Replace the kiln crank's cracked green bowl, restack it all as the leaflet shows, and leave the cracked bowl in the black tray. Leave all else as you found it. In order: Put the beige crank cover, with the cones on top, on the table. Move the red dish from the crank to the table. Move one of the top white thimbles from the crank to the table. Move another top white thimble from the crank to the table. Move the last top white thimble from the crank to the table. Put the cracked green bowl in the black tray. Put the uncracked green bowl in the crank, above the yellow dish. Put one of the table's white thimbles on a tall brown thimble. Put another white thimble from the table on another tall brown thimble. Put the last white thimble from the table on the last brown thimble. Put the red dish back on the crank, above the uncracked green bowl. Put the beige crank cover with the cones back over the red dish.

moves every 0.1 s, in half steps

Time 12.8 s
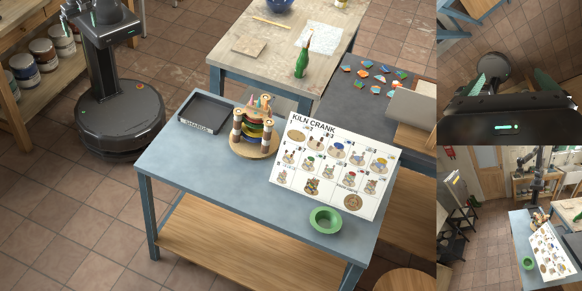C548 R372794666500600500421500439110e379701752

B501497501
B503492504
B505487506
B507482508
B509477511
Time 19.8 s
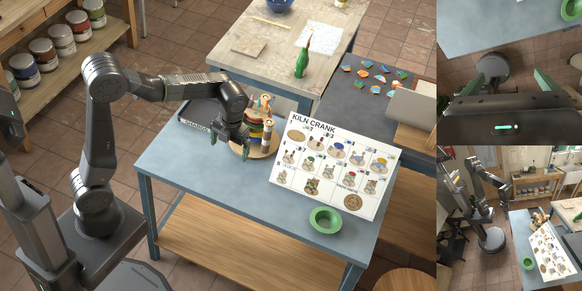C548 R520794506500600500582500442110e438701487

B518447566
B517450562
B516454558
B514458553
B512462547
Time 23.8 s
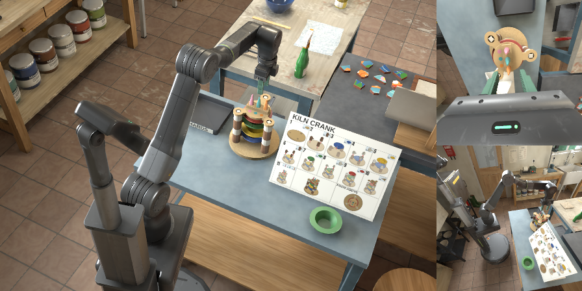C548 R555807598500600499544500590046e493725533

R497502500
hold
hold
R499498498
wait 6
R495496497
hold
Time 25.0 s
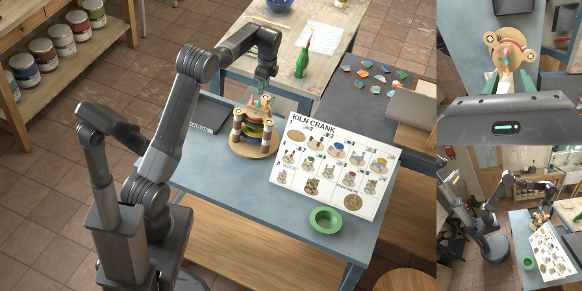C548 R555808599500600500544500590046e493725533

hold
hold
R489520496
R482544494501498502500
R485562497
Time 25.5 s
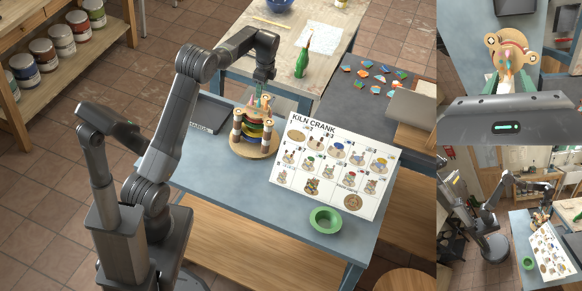C548 R553813598500600500543500590046e493725533

R493570498500500500500
R496570498
R498564497
R499546498
R499530498
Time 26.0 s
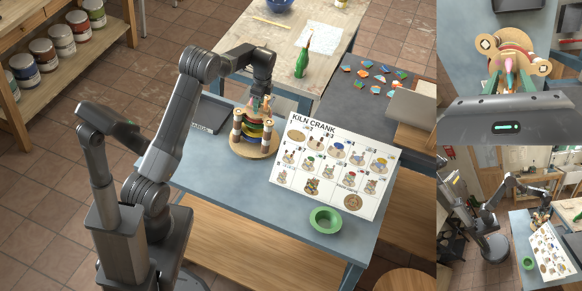C548 R552830598500600500543500590046e496730537

R497514500
hold
hold
R498496497500500500460
R498496497500500500460
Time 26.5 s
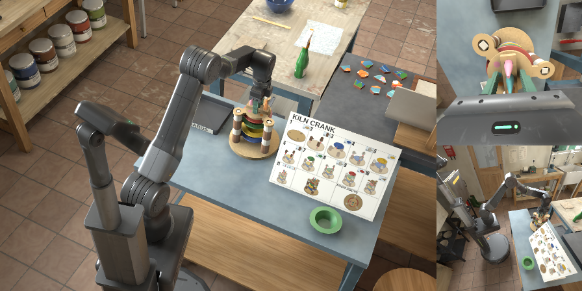C548 R552832598500600500543500590046e496731538

R499498498500500500460
hold
R498498497500500500470
hold
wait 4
R499484498
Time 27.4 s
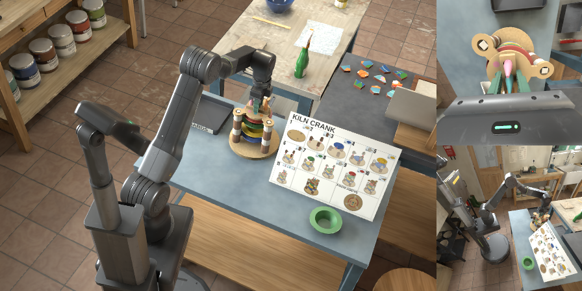C548 R552832598500600500543500590030e496731538

R498468497
R489458486
R478458469
R462472443
R449488423
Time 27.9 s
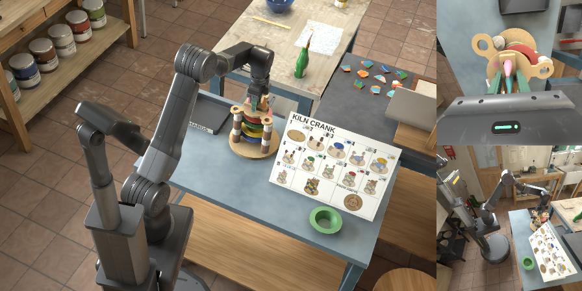C548 R549825593500600500543500590030e491723531

R440496412
R438498409
R436506410
R437518414
R438538424
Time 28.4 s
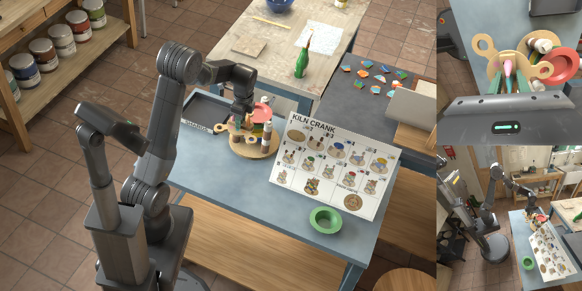C548 R532827567500600500543500590030e481710515

R440558438
R446576458
R452588474
R458596485
R463598491
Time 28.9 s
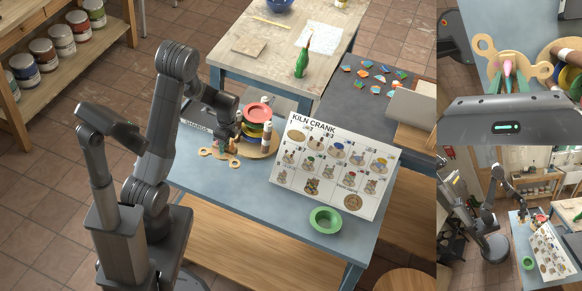C548 R518849556500600500543500590030e481713521

R463598496
R466594496
R476580496
R488564497
R495544497
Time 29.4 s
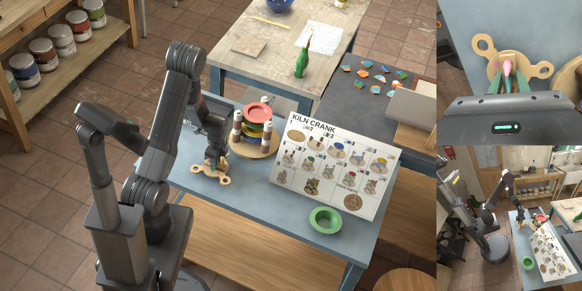C548 R511874556500600500543500590030e486728540

R498528497500500500516
R499512498
hold
hold
hold
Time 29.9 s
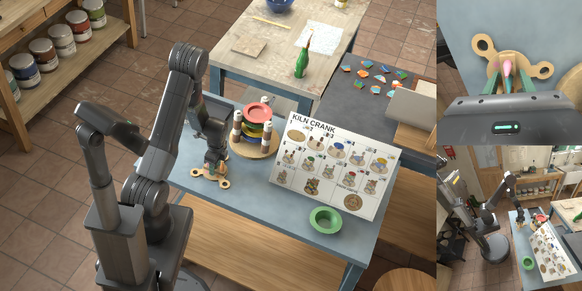C548 R511878556499600500543500590045e487731543

hold
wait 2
R499476498
R499452498
R499428498
R500412500500500500492
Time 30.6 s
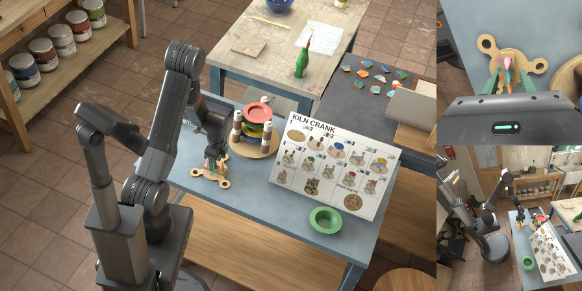C548 R511868556500600500543500590046e484724536

R508412507
R518420516
R535428534
R547432547
R551436551
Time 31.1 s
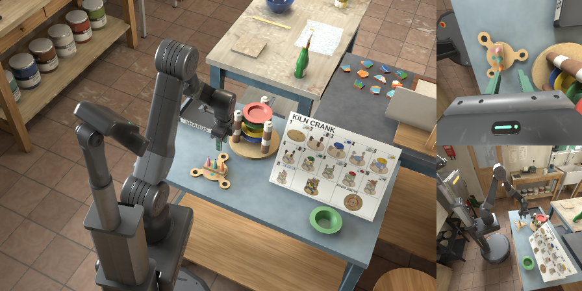C548 R516849562500600500543500590038e480714523

R552436553
R555440556
R559448558
R562462563
R565474566
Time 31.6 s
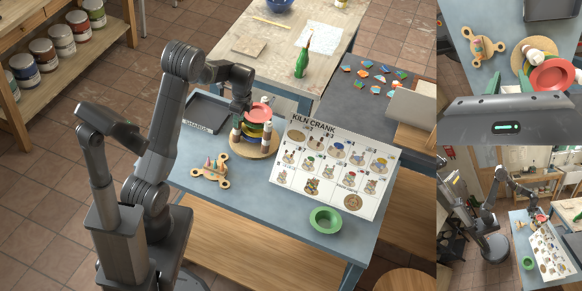C548 R534832579499600500543501590038e485717525

R568486566
R565494566
R555498556
R544500542
R525508526
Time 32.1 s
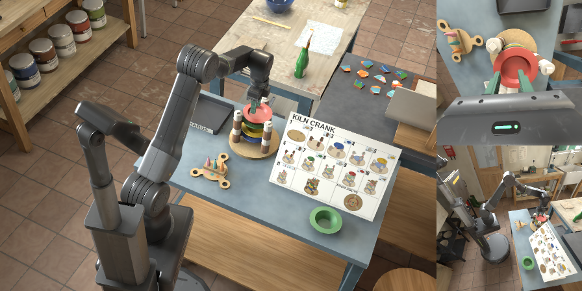C548 R550830595499600499543501590038e495729536

R510514513
R502510503
R500502500
hold
hold
hold
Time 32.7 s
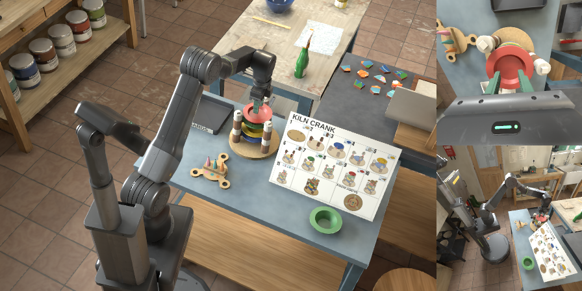C548 R552833598499600500543500590038e496731538

R499514498
R499530498
R499534498
R499524498502500499514
R499512498
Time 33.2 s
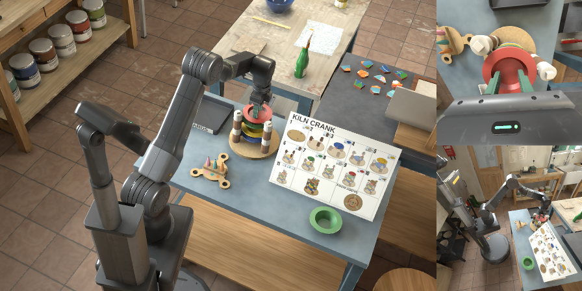C548 R553839598499600500543500590038e497733540

hold
R497498500500502500500
hold
hold
hold
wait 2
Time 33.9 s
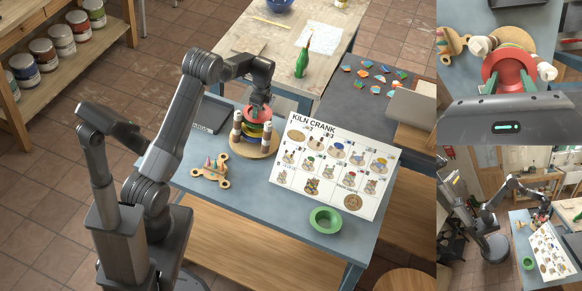C548 R553840598500600500544500590047e497734540

R498482497
R498466497
R498448497
R495440494
R487448480
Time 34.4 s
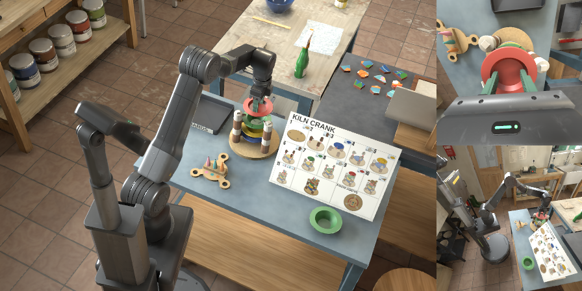C548 R552829597500600501544500590048e495730537

R476466460
R463482435
R454496416
R457510407
R465526408
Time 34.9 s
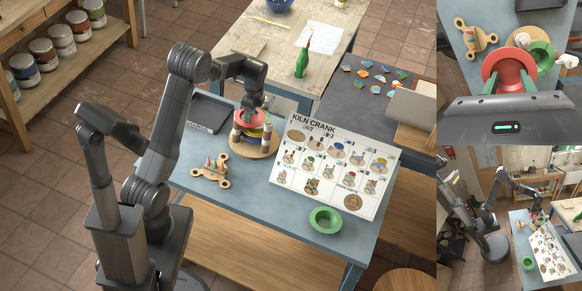C548 R542828577500600501544499590048e488717524

R479546412
R491560418
R502568425
R506574427
R507576428
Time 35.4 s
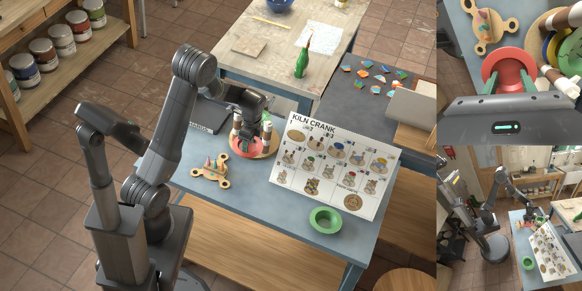C548 R542844557500600501544500590048e492717520

R507574428
R507574428
R507574431
R506568439499500498500
R503560449
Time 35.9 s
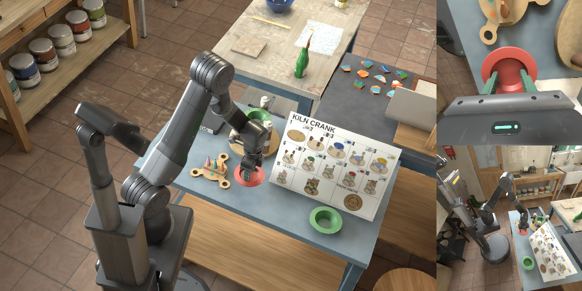C548 R544867538500600500544500590048e505724522

R501546469
R500530487
R498514497
hold
hold
R499498498
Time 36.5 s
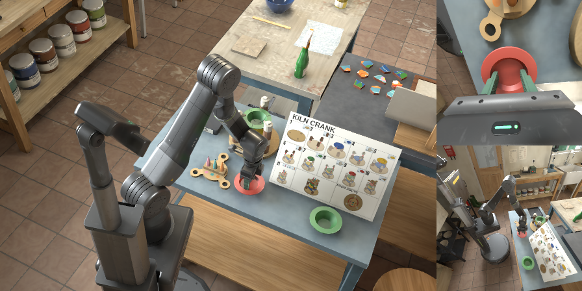C548 R544873535500600500544500590048e510729524

R499500498
R499508498
R497518500
R497520500
R499516498
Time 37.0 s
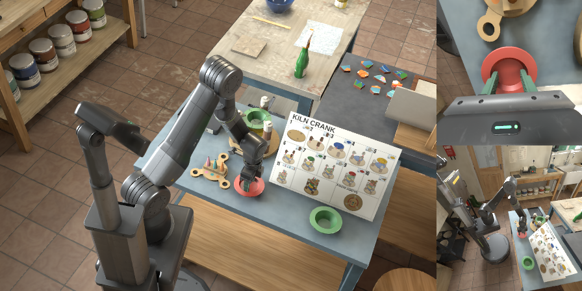C548 R544876535500600500544500590048e512732526

R499512498
R497510500500500500497
R497506500
R499500498500498500500
hold
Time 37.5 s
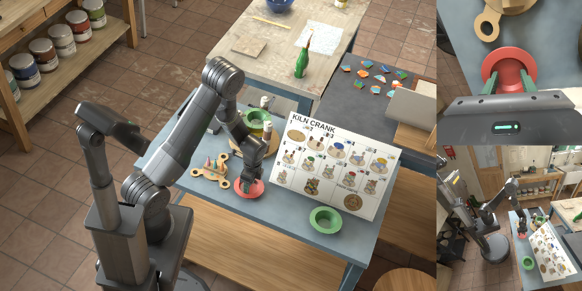C548 R544879535500600500544500590048e513734527

hold
R497502500500500500493
hold
hold
hold
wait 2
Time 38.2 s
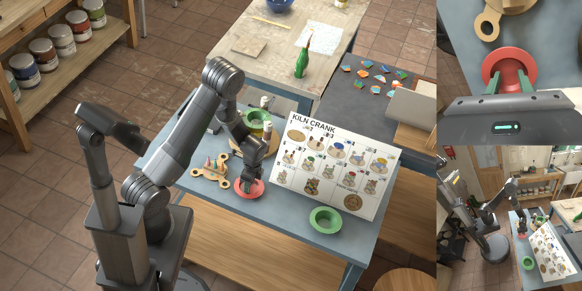C548 R544879535500600500543500590038e513734527

R497474500
R497450502500500500510
R492434522
R489430547
R485428565
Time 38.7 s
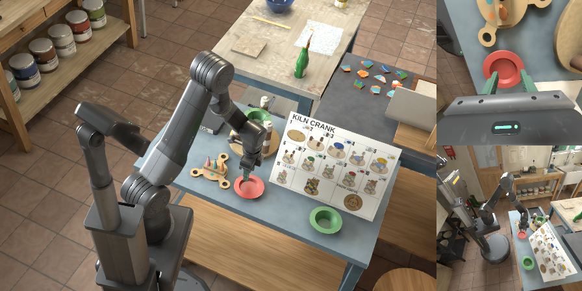C548 R543865542500600500543500590048e505725524

R483428572
R484428576
R482428578
R482428578
R484430576
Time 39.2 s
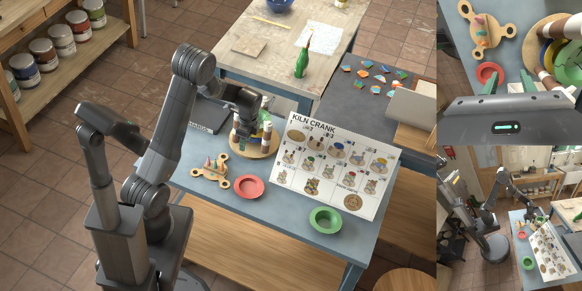C548 R539845564500600500543500590048e491718523

R484430576
R482430578
R482436581
R481446582
R482468578
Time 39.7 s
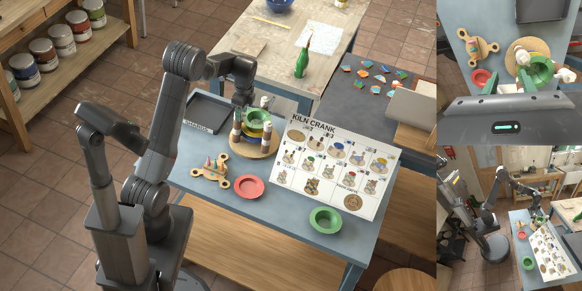C548 R534828586500600500543500590048e485718527

R485490568
R491508543
R495514519
R497510505
hold
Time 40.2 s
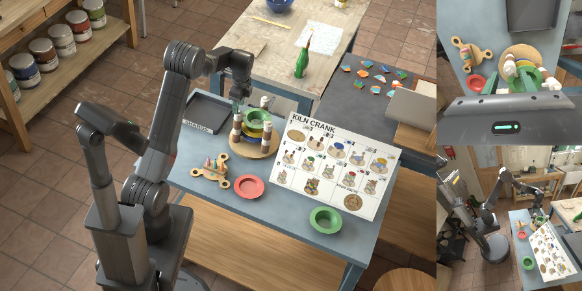C548 R532830595500600500543500590048e484722533

hold
hold
hold
R500514497
R500530497
R499538498
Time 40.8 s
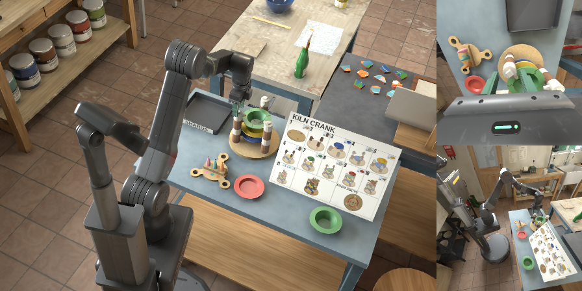C548 R533835595500600500543500590048e485723534

R499536498
R499528498
R499518498
R498508497
hold
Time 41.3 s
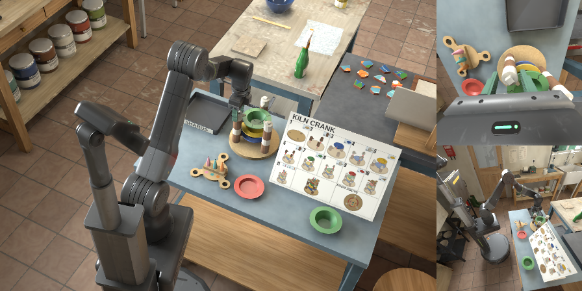C548 R533841594500600500543500590048e487726537

hold
R498498501502498499460
R498498501502498499460
R499498498500500500460
hold
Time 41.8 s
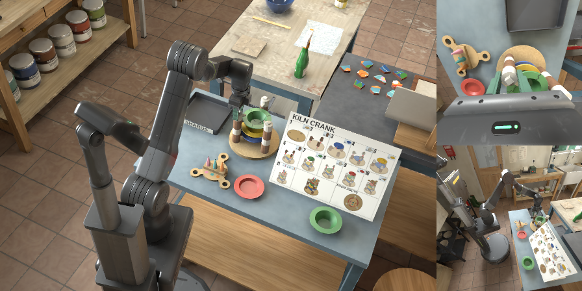C548 R533841595500600500543500590033e486726537

R499500498500500500490
R499498498500500500490
R498498497500500500490
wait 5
R499484498
R498470497
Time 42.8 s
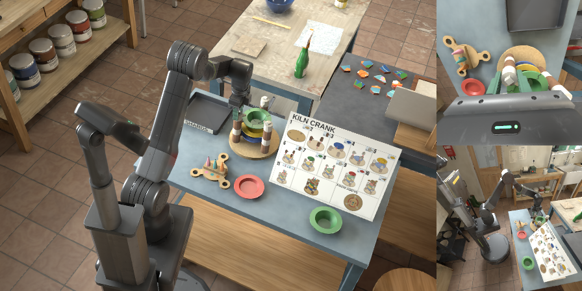C548 R533840595500600500543500590033e486725536

R492466486
R482476474
R467502455
R452530439
R442554446
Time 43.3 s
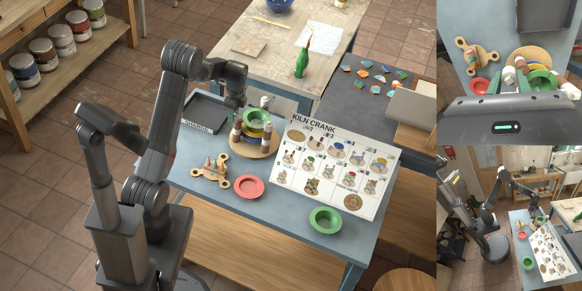C548 R526838585500600500543500590033e482719530

R439572464
R438586486
R442590500
R445590508
R449588510
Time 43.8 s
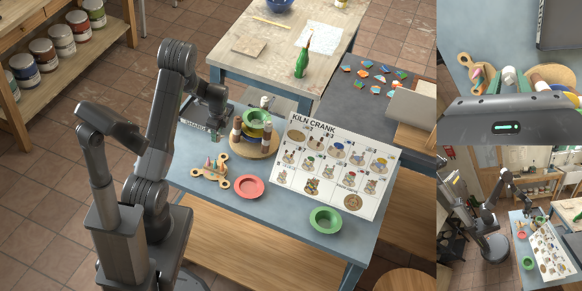C548 R510862582500600500543500590033e478726541

R462578504
R481566502
R493546501
R497528500500500500515
R499510498
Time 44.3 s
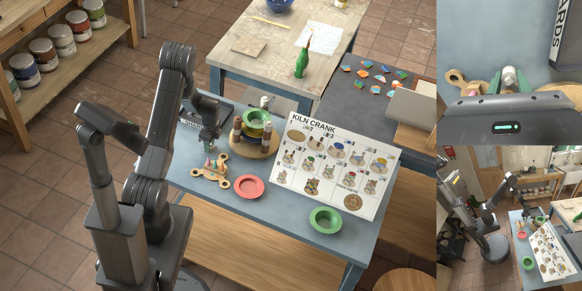C548 R505878583500600500543500590033e478736551

hold
hold
hold
hold
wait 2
R499476498
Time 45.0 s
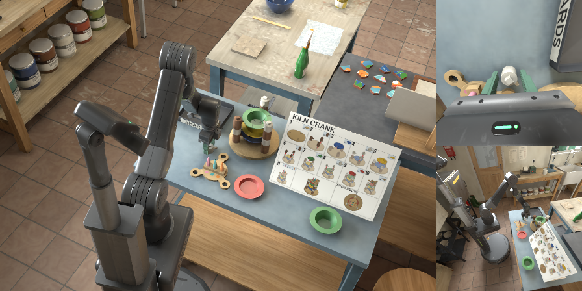C548 R505878583500600500543500590048e478736551

R500450497
R511426494502502499500
R523416490
R542418479500502500500
R560422473498504501500
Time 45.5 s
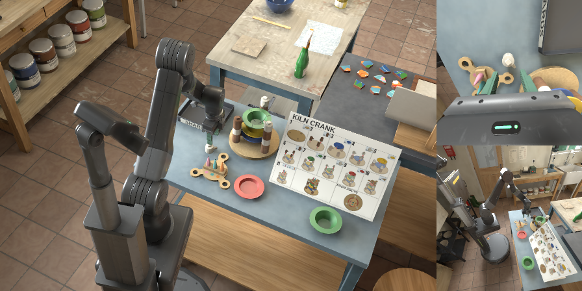C548 R508861582500600501544499590048e478724539

R570424470498506501500
R572426471500504500500
R574428474500504500500
R580432482499504498500
R586442493499504498500
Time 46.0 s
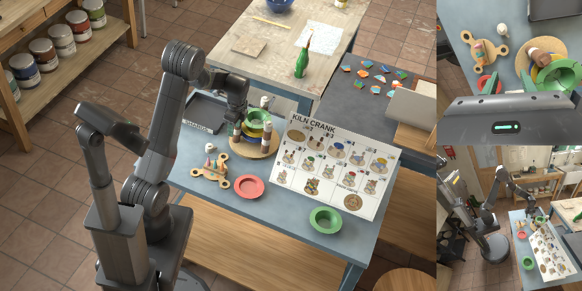C548 R531839574500600500548500588048e485717525

R592450504500506500500
R595462514500506500500
R594470522
R581478522499504498500
R565484517
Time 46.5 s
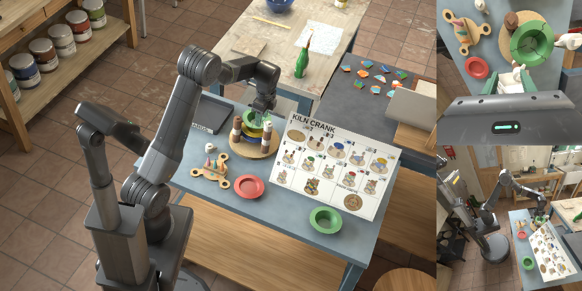C548 R556830579500600500552501586048e496723527

R539496510502502499500
R517508505
R506508501
hold
hold
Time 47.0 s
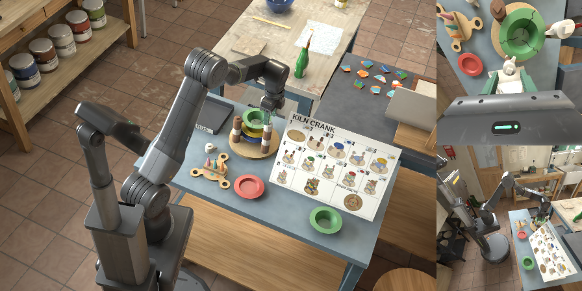C548 R562830580500600500552500585048e500726529

R496498498
hold
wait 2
R499514498
R499530498500502500500
R499536498
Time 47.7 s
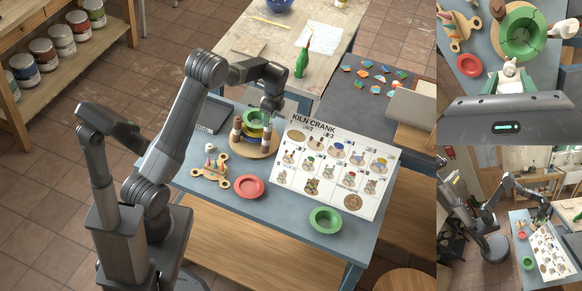C548 R562833580500600500553500585048e501727530

R497534500
R497528500
R496518498
R498508497
hold
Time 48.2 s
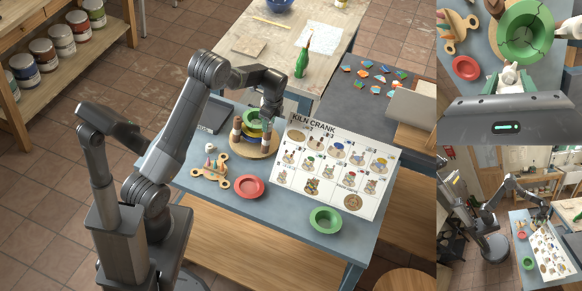C548 R562841580500600500553500585048e502730532

hold
R497498500500500500460
R497498500500500500460
R499498498500500500460
R498498497
R498498497500500500460
R496498498500500500490
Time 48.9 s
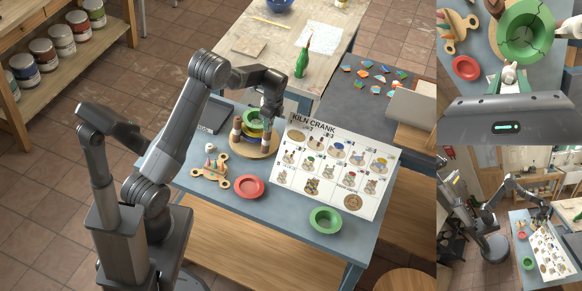C548 R562841580500600500553500585033e503730532

R497498500500500500490
R497498500500500500490
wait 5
R499484498
R498470497
R490460490500502500500
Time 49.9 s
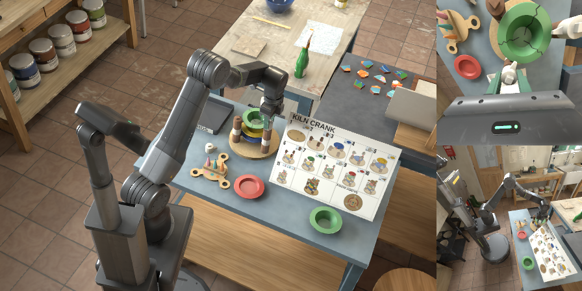C548 R562837580500600500553500585033e502729531

R482462484500504500500
R477478480499506498500
R474498477499508498500
R465528469500514500500
R455552459500518500500
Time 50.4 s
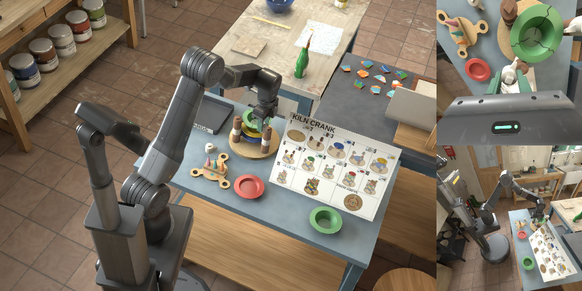C548 R555837573500600500561500579033e497723527

R450570456500520500500
R450580456500522500500
R448584454500524500500
R448582454500524500500
R450580453500524500500
